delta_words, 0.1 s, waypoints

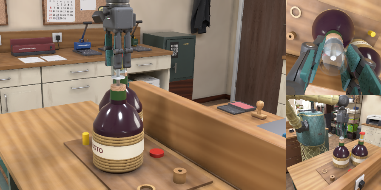R -66 188 1000, 1 100 1, -54 -1 84, 36. Camera 516, 1 28 96, 100 -2 0

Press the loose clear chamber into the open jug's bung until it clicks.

R down 8 tipnear 1 close 36
